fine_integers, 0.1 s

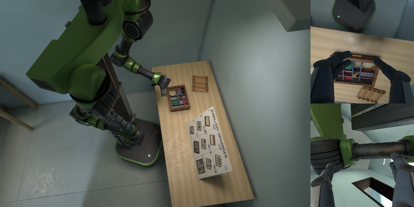R 65 -219 1421, -76 9 64, -63 8 -77, 126, tips 0 -75 146, 12 74 147, -12 74 147. L 189 258 942, 0 -1 -100, -45 89 -1, 52, tips 0 35 146, 12 -34 147, -12 -34 147. Base. Camera 409 -474 2184, -17 43 -88, 96 29 -4
6548,-21894,142139,-7125,-6354,13445,12610,0,-7485,14559,1152,7363,14674,-1152,7363,14674,18866,25786,94240,-7242,30561,-172,5202,0,3506,14560,1151,-3414,14661,-1152,-3398,14659,0,0,0

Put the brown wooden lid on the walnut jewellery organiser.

done
